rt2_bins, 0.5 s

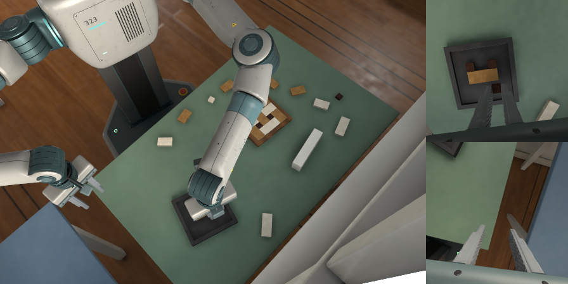R 464 -320 109, 0 0 -100, 32 -95 0, 51. L 691 -41 51, -1 1 -100, 9 100 1, 18. Base. Camera 951 -110 1096, -40 16 -90, 54 84 -8

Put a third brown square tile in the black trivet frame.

0 128 128 128 128 128 128 153 128 128 124 128 128 128 231 128 128 128
